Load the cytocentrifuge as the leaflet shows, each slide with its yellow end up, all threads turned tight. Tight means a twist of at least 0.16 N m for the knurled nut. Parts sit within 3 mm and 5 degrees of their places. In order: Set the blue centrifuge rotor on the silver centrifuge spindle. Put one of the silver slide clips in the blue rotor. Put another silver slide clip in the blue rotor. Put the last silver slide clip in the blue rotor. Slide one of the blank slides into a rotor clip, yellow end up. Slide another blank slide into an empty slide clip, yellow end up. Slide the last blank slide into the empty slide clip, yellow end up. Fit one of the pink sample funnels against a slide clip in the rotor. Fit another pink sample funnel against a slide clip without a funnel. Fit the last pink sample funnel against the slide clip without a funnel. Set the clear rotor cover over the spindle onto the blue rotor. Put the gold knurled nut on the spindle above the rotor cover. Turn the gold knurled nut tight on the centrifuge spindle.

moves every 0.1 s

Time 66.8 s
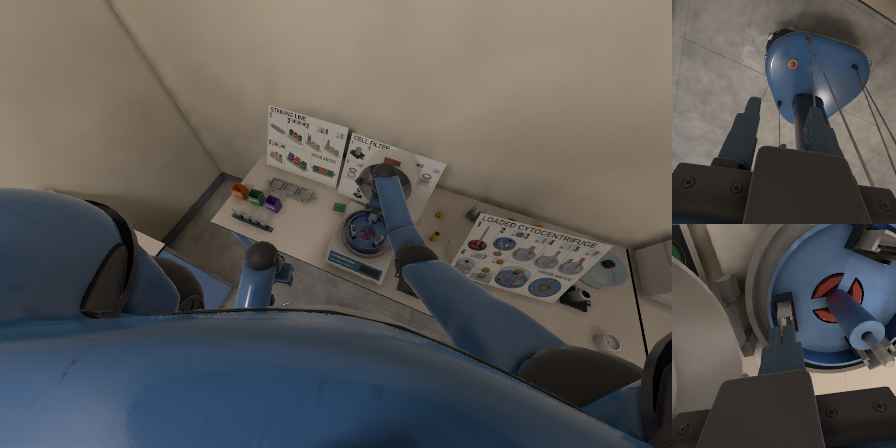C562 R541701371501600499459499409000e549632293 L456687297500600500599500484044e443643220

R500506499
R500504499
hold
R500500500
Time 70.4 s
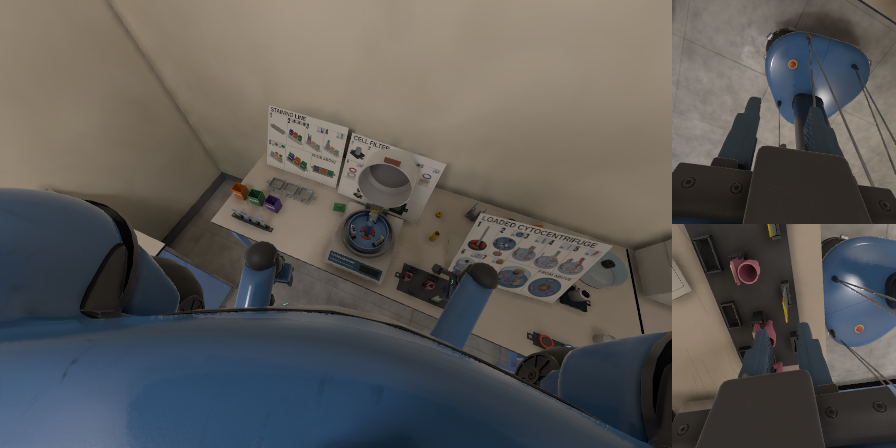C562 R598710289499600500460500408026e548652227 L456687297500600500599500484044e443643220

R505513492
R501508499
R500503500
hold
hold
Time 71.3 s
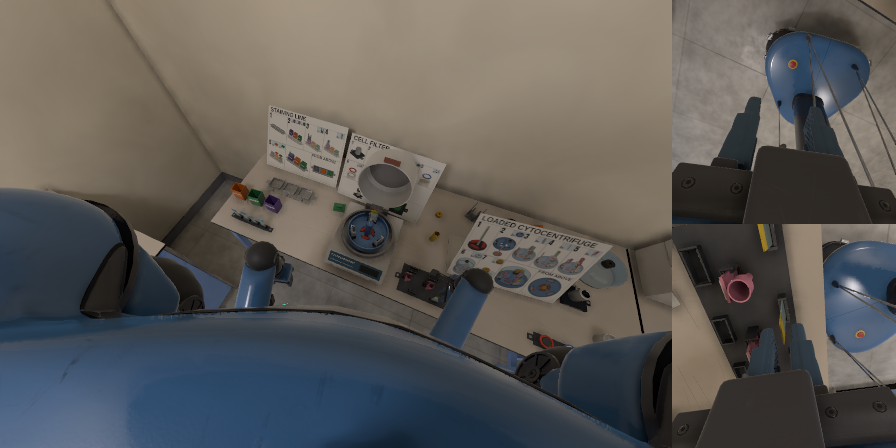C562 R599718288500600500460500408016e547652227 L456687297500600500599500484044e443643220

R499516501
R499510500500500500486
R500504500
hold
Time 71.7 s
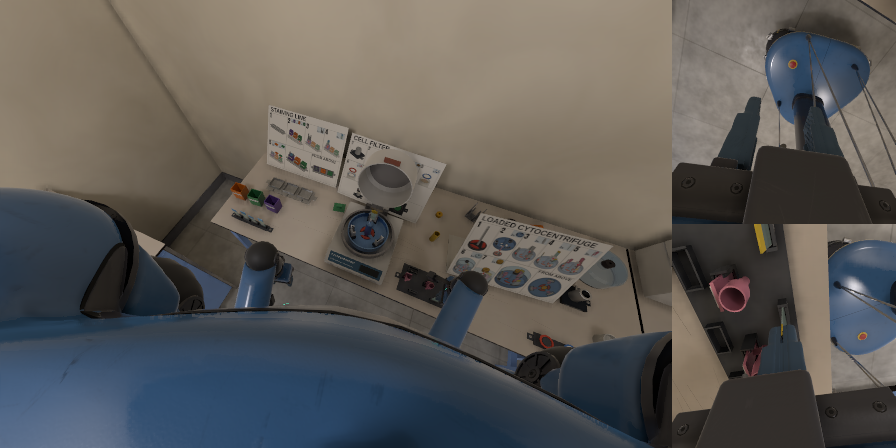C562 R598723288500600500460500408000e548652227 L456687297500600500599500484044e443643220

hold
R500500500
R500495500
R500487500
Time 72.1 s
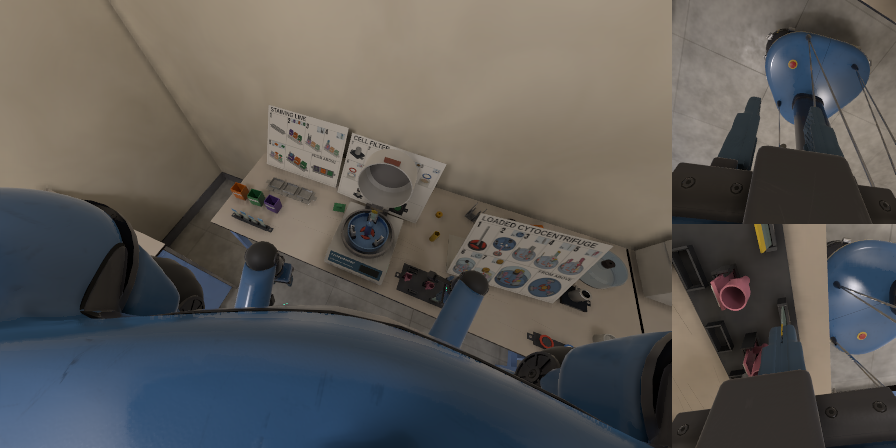C562 R598721288500600500460500408000e548652227 L456687297500600500599500484044e442643220

R499478501
R497470502500499500500
R487468506500492500500
R475468511500483500500
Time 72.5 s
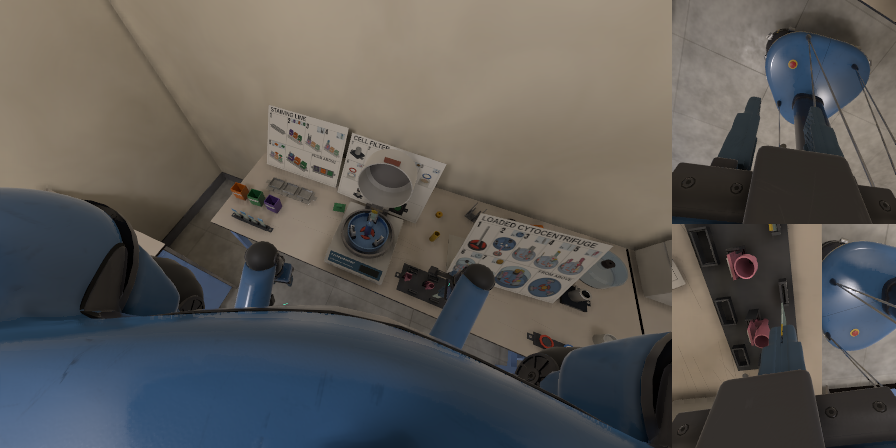C562 R594708290500600500468500405000e547651226 L456687297500600500599500484044e443643220

R465469516500476500500
R459470519500472500500
R456471520500471500500
R456471521500471501500
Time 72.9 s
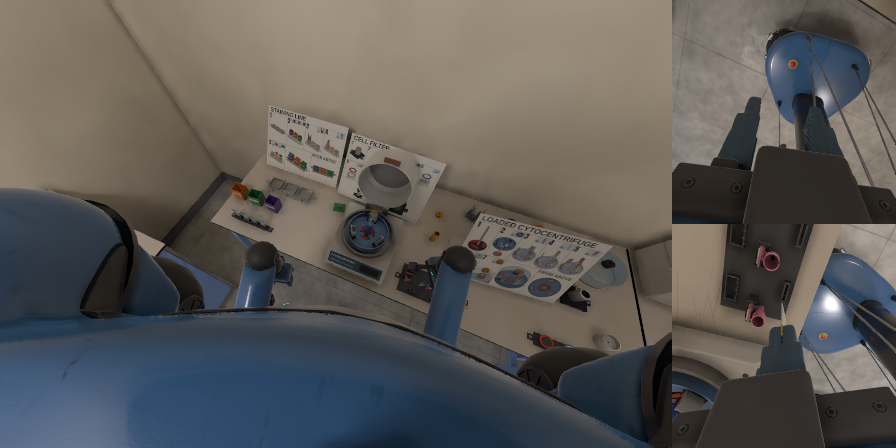C562 R576695298501600500510500400000e550651224 L456687297500600500599500484044e443643220

R457471522502471501500
R457471523504471500500
R457474524506470499500
R457477527507470500500
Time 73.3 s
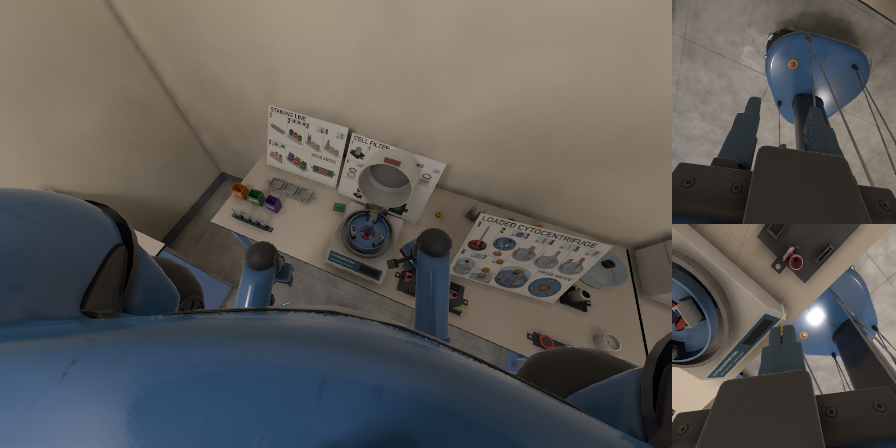C562 R558683309501600508552506415000e554652228 L456687297500600500599500484044e443643220

R458483531506471500500
R460490534503471499500
R462497538500471499500
R464503542498471499500
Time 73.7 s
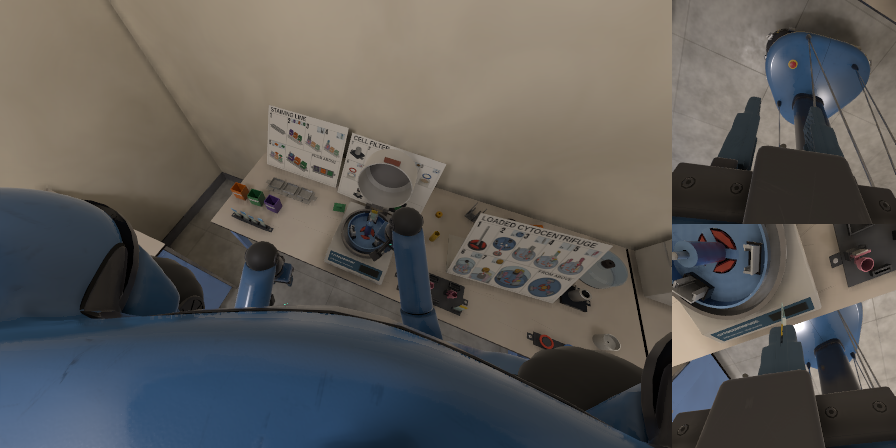C562 R540679325499599510584507446000e553652243 L456687297500600500599500484044e443643220

R465506543496470498500
R465507543495470498500
R465507543495471498500
R466507541495472499500
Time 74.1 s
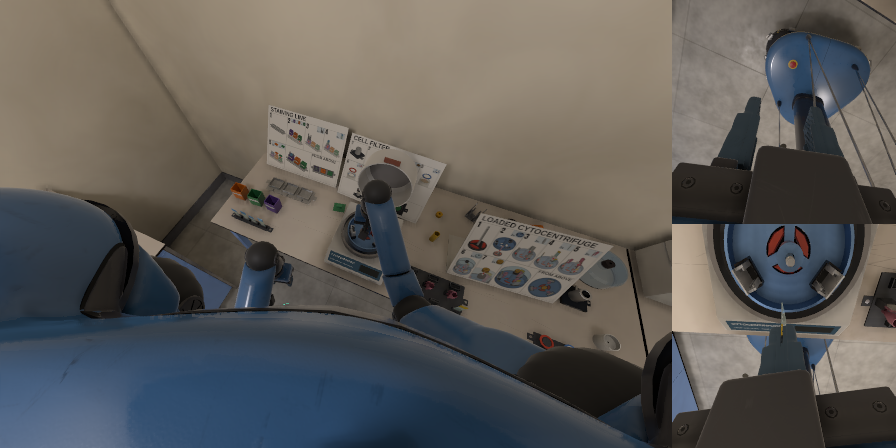C562 R525683343500600502599501487000e547647265 L456687297500600500599500484044e443643220

R471508536497475499500
R478510529500480500500
R487509516501489501500
R496507505
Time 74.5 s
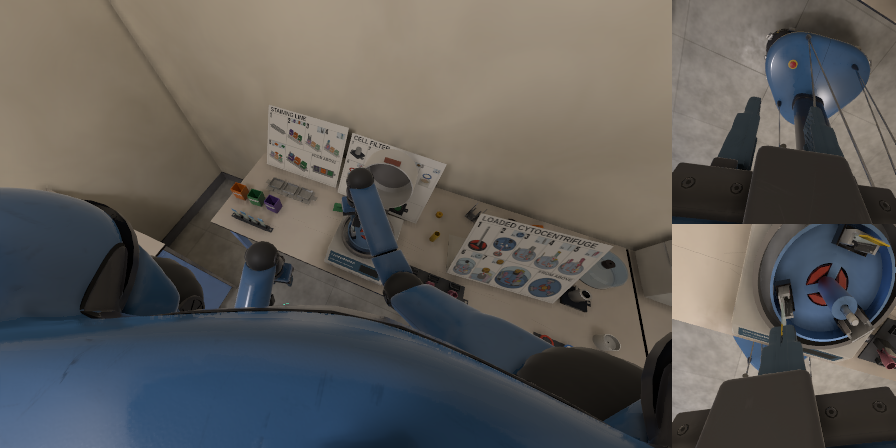C562 R518687353500600500599500511000e541640278 L456687297500600500599500484044e443643220

R500504501
hold
hold
hold
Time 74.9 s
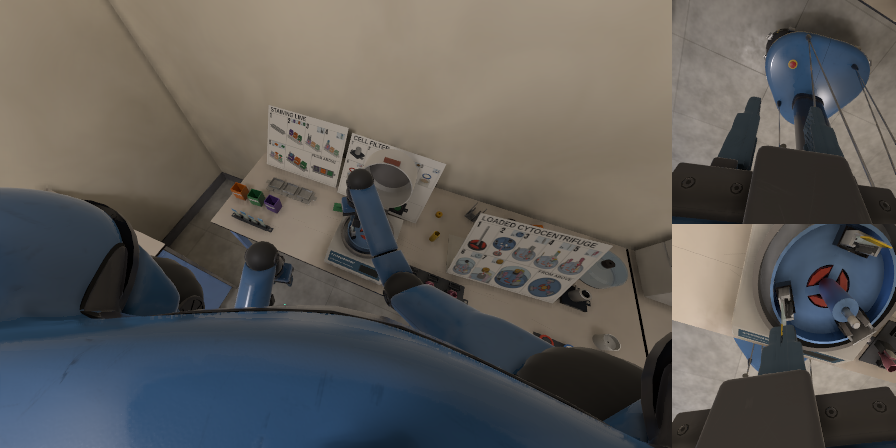C562 R517687354499600500599501511000e541641278 L456687297500600500599500484044e443643220

hold
hold
R501501500
R501504499
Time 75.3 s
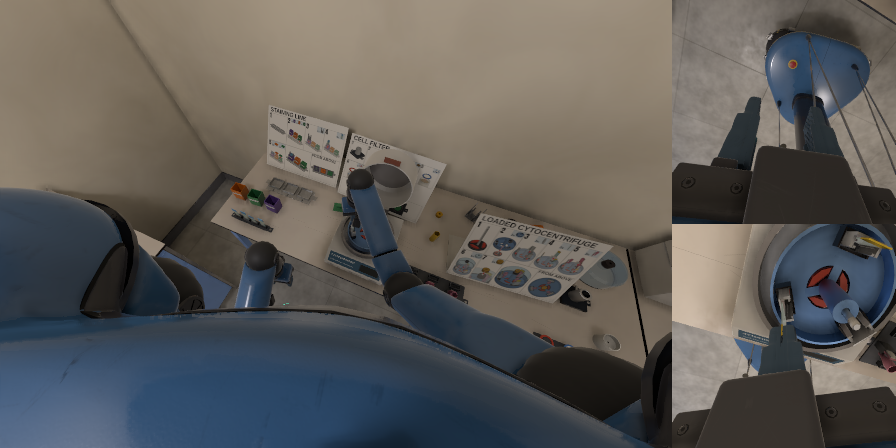C562 R518688354499600500599501511000e541641278 L456687297500600500599500484044e443643220

R500505499
R500505500500500499500
R500505500
R500505500
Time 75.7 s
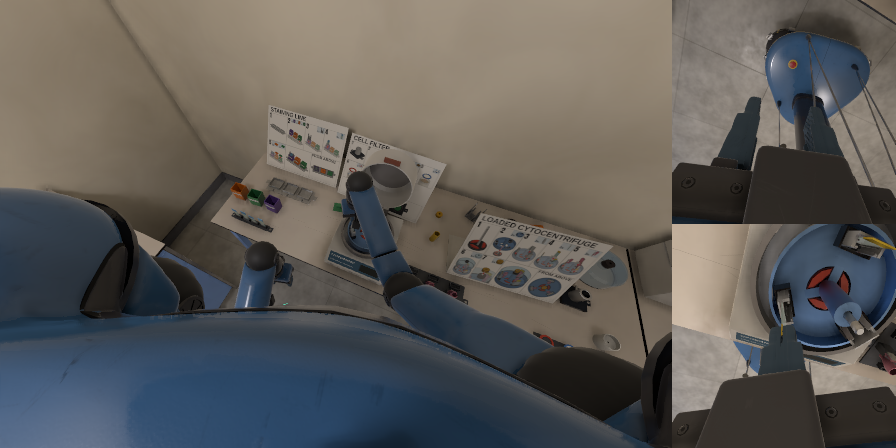C562 R518690354500600500599500511000e541641278 L456687297500600500599500484044e443643220

R500506500
R500506500
R500505500
R500505500
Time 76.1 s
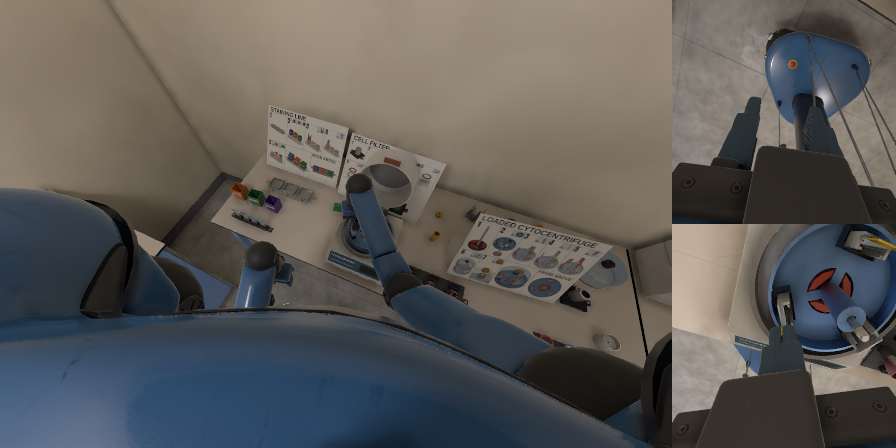C562 R518693354500600500599500511000e541641278 L456687297500600500599500484044e443643220

R500505500
R500505500
R500505500
R500505499
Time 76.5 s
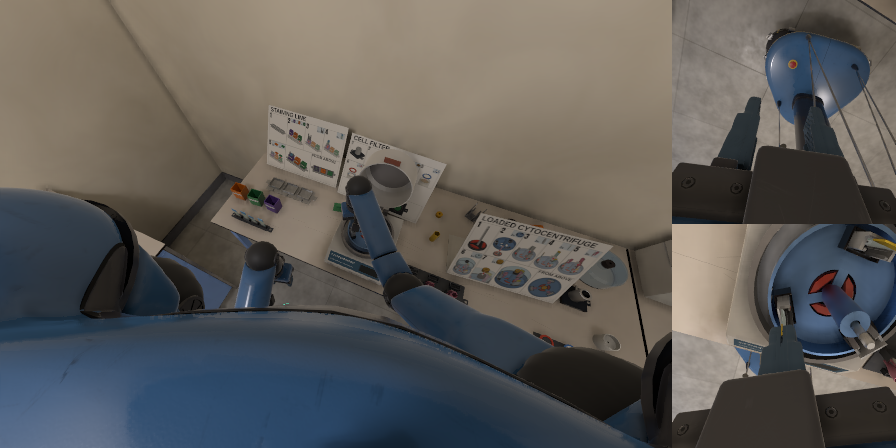C562 R518695354500600500599500511000e541641277 L456687297500600500599500484044e443643220

R500505499
R500505500
R500505500
R500505500
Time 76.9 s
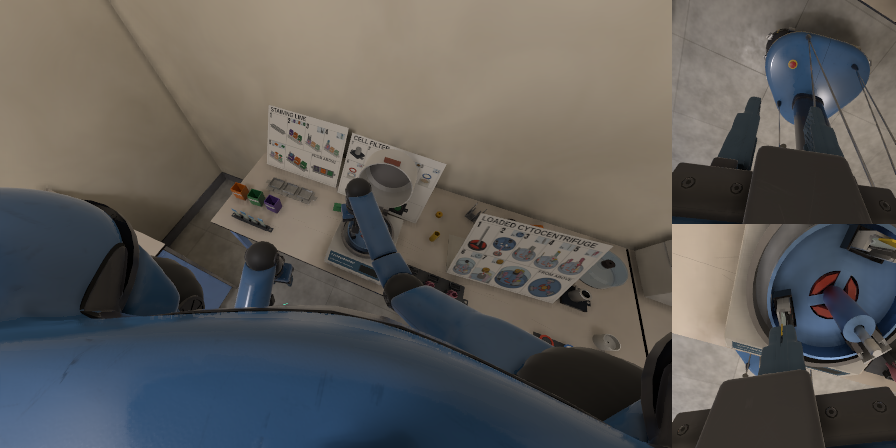C562 R518698354500600500599500511000e541641277 L456687297500600500599500484044e443643220

R500506500
R500506500
R500505500
R500505500
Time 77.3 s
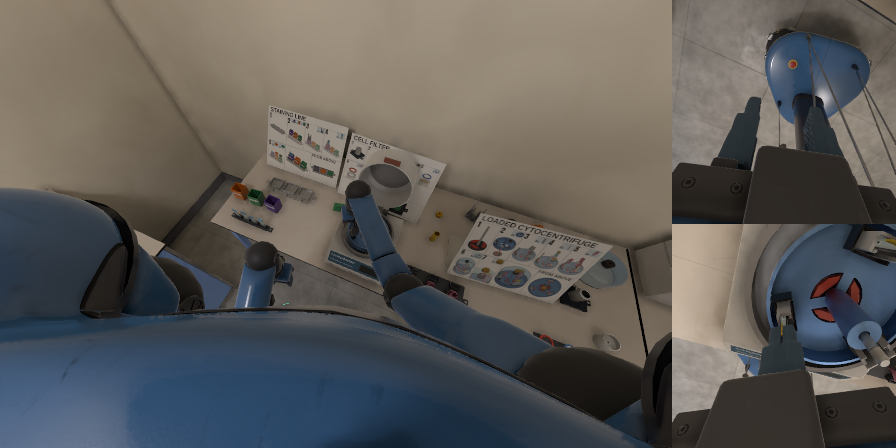C562 R518700354500600500599500511000e541641277 L456687297500600500599500484044e443643220

R500505500
R500505500
R500504500
R500500500
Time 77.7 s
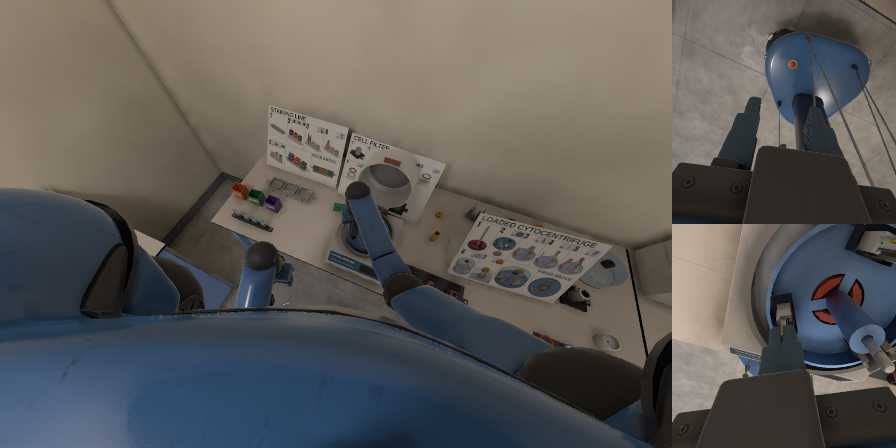C562 R518701354500600500599500511000e541641278 L456687297500600500599500484044e443643220

hold
hold
hold
hold
hold
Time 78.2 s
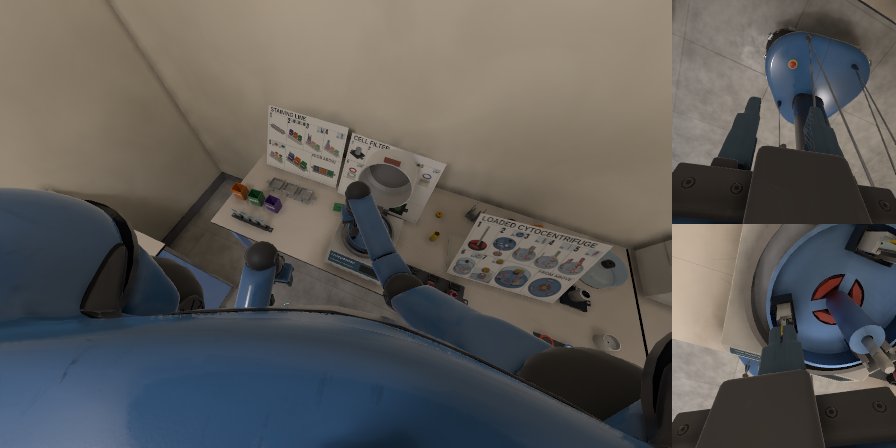C562 R518701354500600500599500511000e541641277 L456687297500600500599500484044e443643220

R500500499500500500510
hold
hold
hold
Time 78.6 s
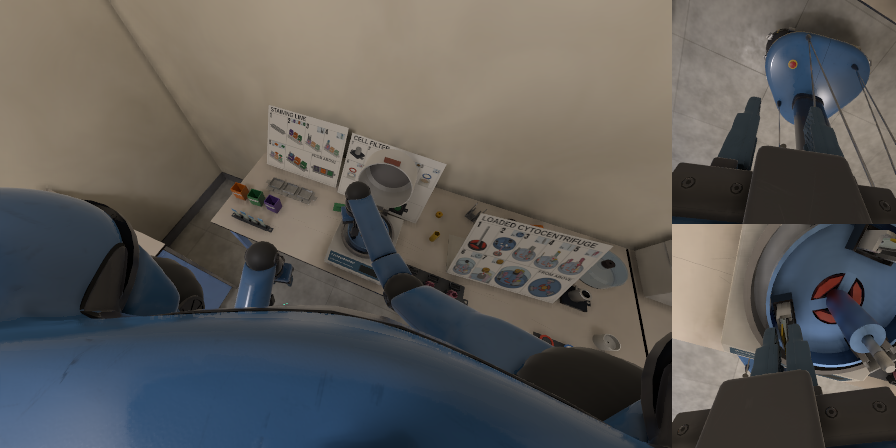C562 R518702353500600500599500511010e541641277 L456687297500600500599500484044e443643220

R500497500
R501490500
R503484494500498500507
R509479480500494500500
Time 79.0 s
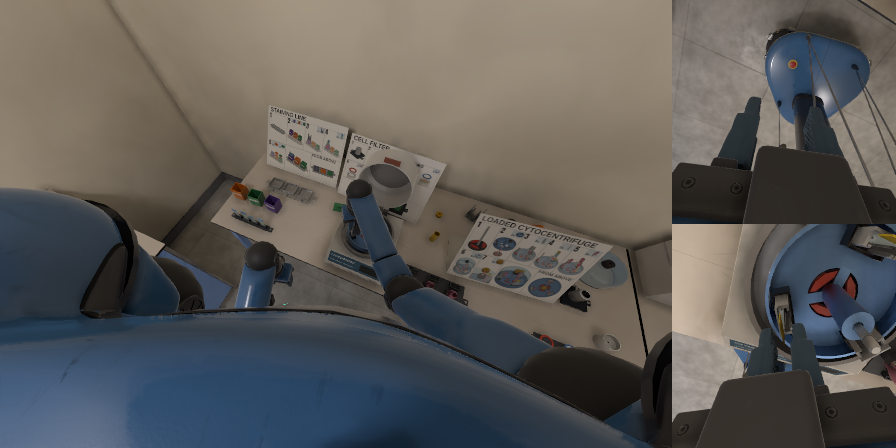C562 R519696351500600500599500514017e542642276 L456687297500600500599500484044e443643220

R516478466500491500509
R522482458500489500500
R529488457500487500500
R538497461499486500500
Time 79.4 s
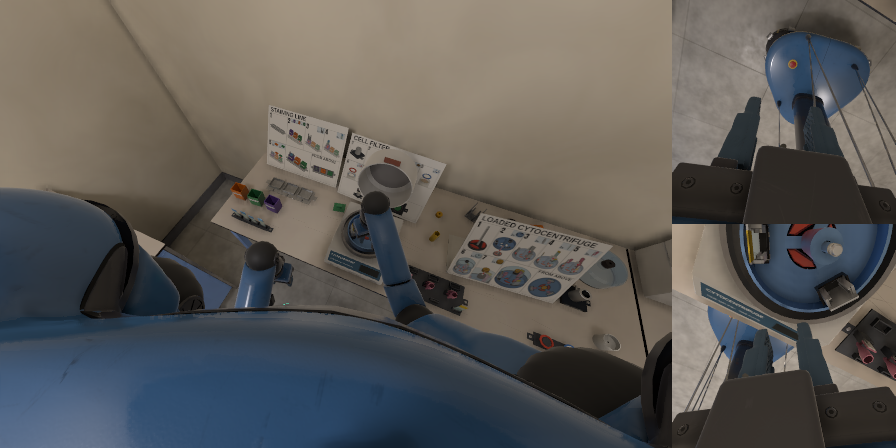C562 R529689334500600501595500531026e548649260 L456687297500600500599500484044e443643220

R544504466499487500500
R547509469499487500500
R550511471500486499500
R550511471500486499500
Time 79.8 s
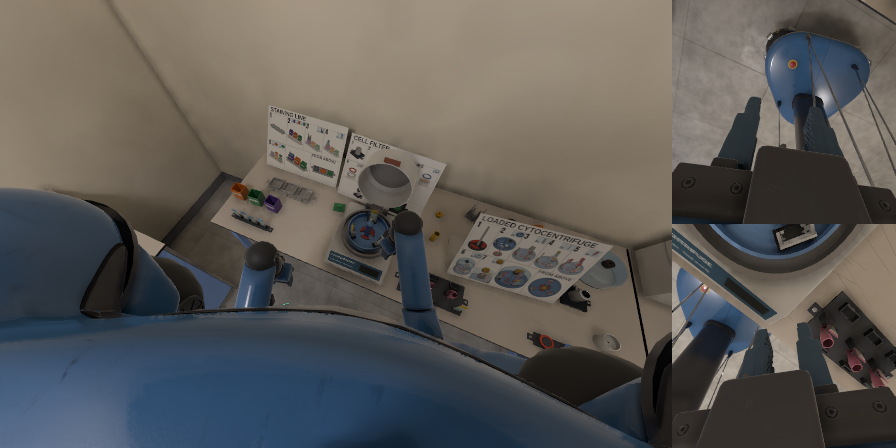C562 R550693320499600501587500550026e554652243 L456687297500600500599500484044e443643220

R550510470500487499500
R550510470500487499500
R550511471500487499500
R550511471499487499500
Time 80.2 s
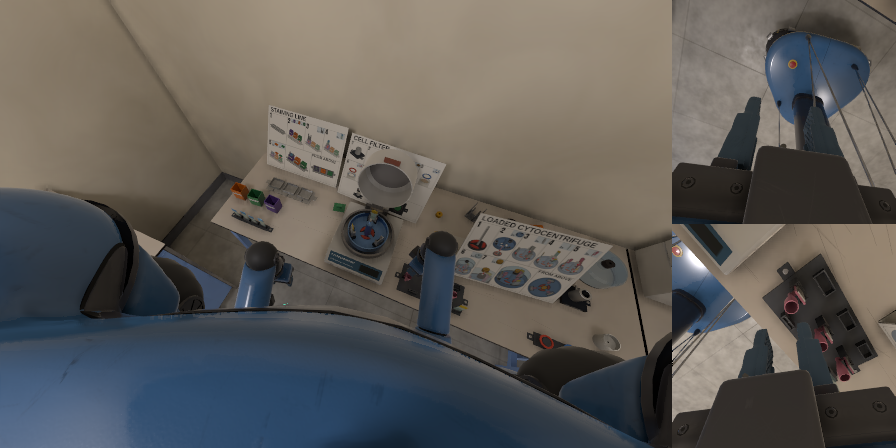C562 R572698307499600501575500566026e554652231 L456687297500600500599500484044e443643220

R551511471499486499500
R551511471500486499500
R550510471500487499500
R550510470500487499500
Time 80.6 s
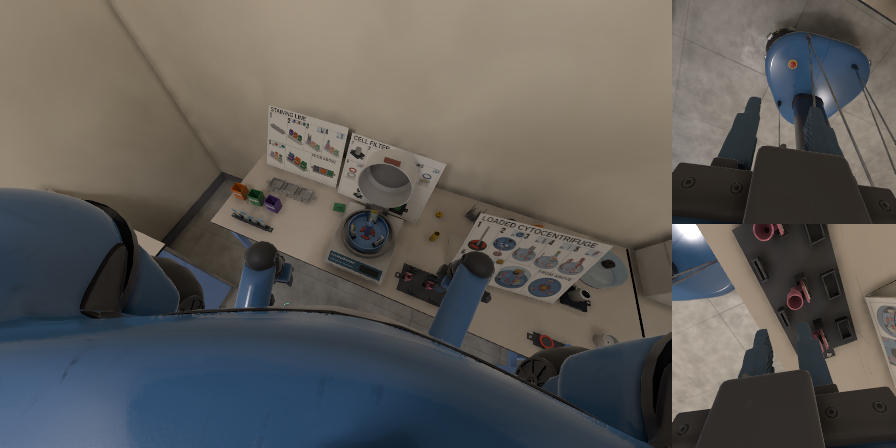C562 R594702294499600501560500580026e550652228 L456687297500600500599500484044e443643220

R551511470500487499500
R551511471499486498500
R546512473499487498500
R536515479499491499500
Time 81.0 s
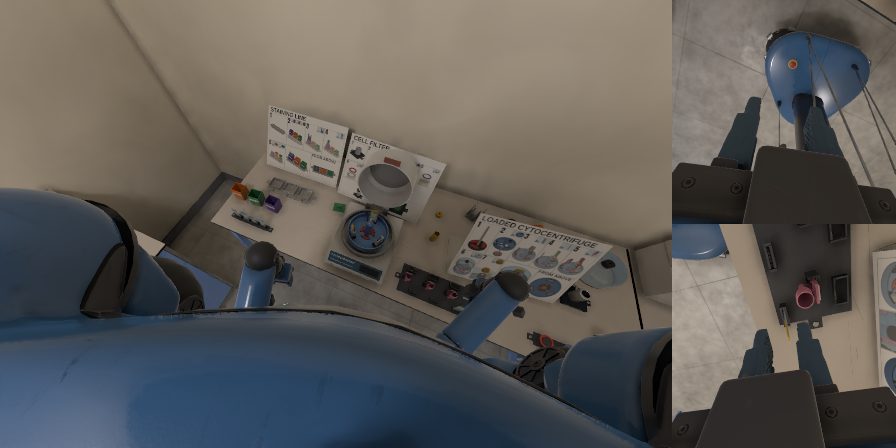C562 R614707281499600501543500590026e551652232 L456687297500600500599500484044e443643220

R523516486499494499500
R512513494
R504508498
R500504499
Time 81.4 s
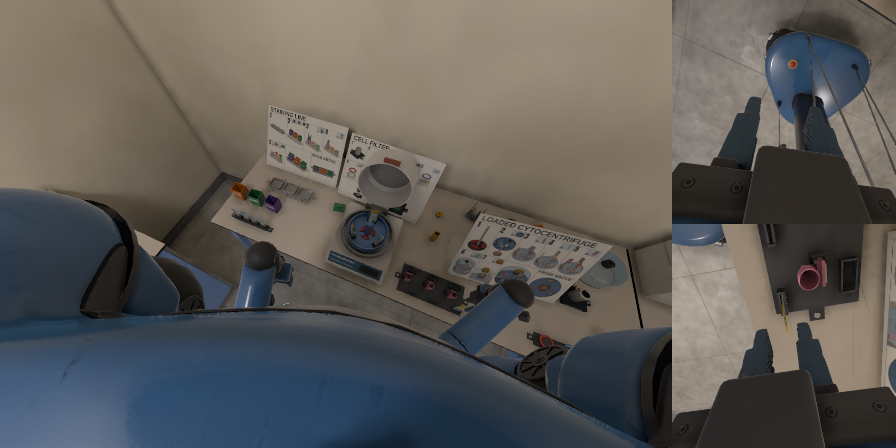C562 R619712279500600500540500592026e553652234 L456687297500600500599500484044e443643220

R499501500500500500500
hold
hold
R501507500500500500496
R500514500500500500490
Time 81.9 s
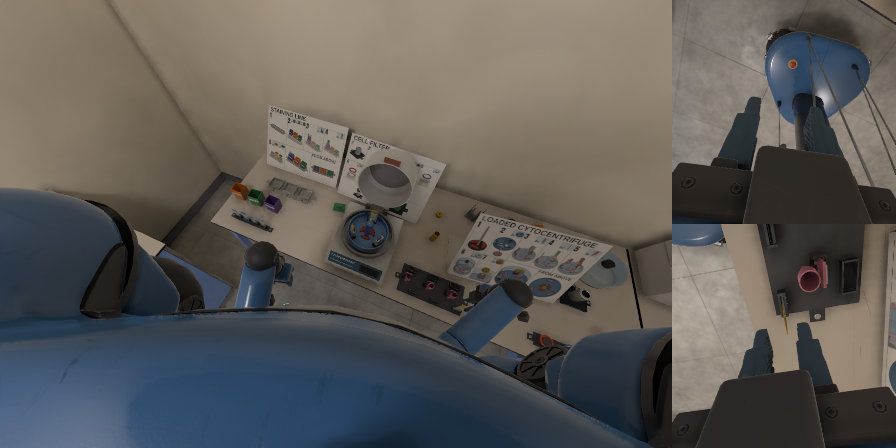C562 R619714279500600500540500592026e553652234 L456687297500600500599500484044e443643220

R500519500
R500520500500501499488
R500516500
R499510500500500500486
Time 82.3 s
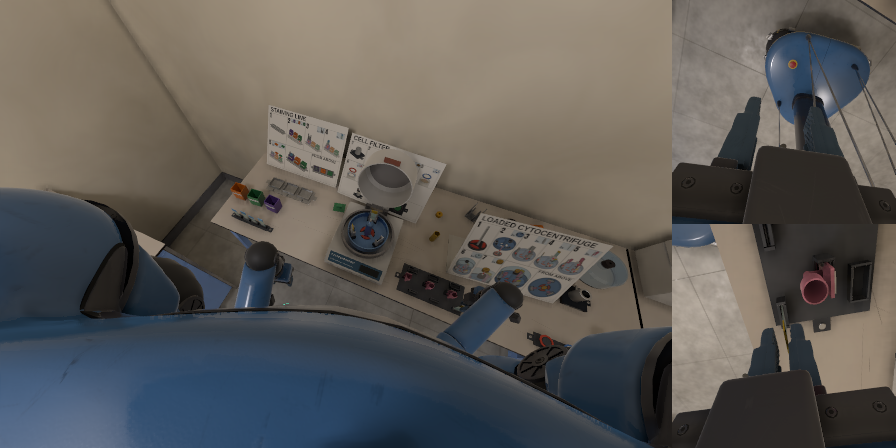C562 R619722279500600500540500591014e553652234 L456687297500600500599500484044e443643220

R500504500
hold
R500501500
R500500500
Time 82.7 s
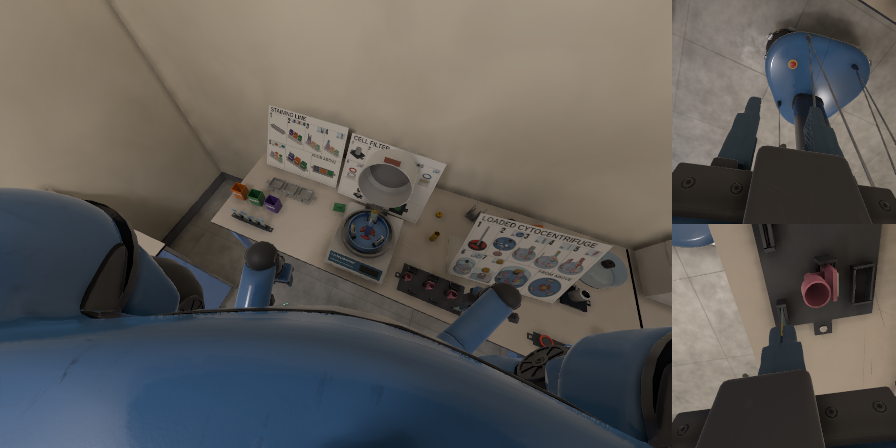C562 R619723279500600500540500592000e554652235 L456687297500600500599500484044e443643220

R500495500
R500488500
R499479501
R495473502500503500500
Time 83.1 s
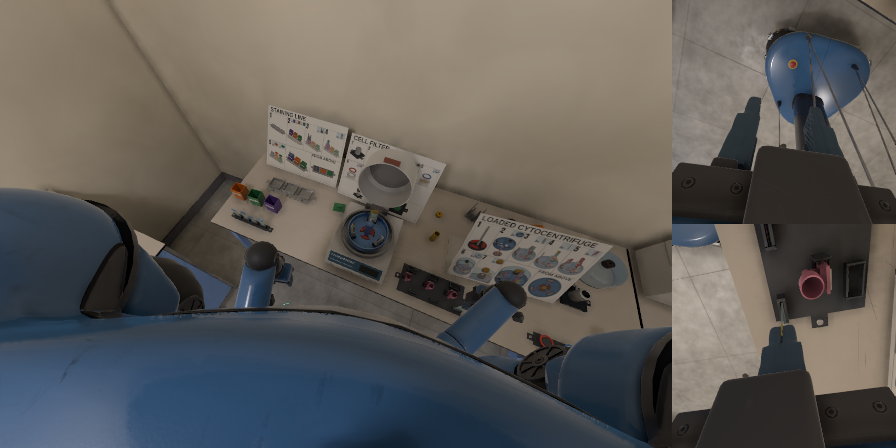C562 R618716279500600500541500591000e552652234 L456687297500600500599500484044e442643220

R482472507500513500500
R469474513500523500500
R463476516500527500500
R462477518500528500500
